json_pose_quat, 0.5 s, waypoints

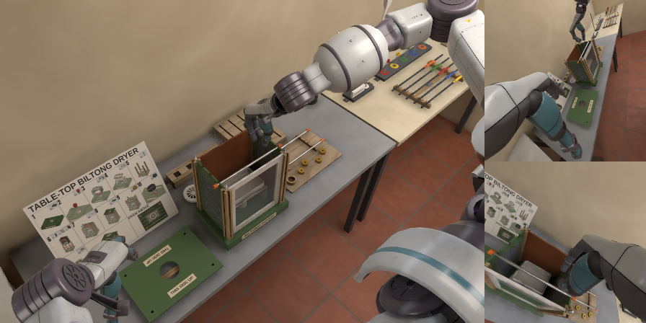R 653 -51 331, -8 -1 -100, 100 -2 -7, 17, tips 21 39 153, 30 76 154, 6 77 154. L 458 520 426, 0 -1 -100, -71 70 0, 119, tips 22 14 152, 30 -130 154, 6 -130 154. Base. Camera 11 572 1241, 50 -43 -75, -65 -76 0
{"right": {"position": [0.653, -0.051, 0.331], "rotation": [0.024, -0.714, -0.699, 0.029], "gripper": 0.017, "thumb": [0.021, 0.039, 0.153], "index": [0.030, 0.076, 0.154], "middle": [0.006, 0.077, 0.154]}, "left": {"position": [0.458, 0.520, 0.426], "rotation": [0.002, 0.384, -0.923, 0.002], "gripper": 0.119, "thumb": [0.022, 0.014, 0.152], "index": [0.030, -0.130, 0.154], "middle": [0.006, -0.130, 0.154]}, "base": [0.000, 0.000, 0.000]}

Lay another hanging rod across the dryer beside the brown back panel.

{"right": {"position": [0.692, -0.248, 0.267], "rotation": [-0.058, -0.707, -0.703, -0.055], "index": [0.030, 0.077, 0.154]}, "left": {"position": [0.458, 0.519, 0.427]}}
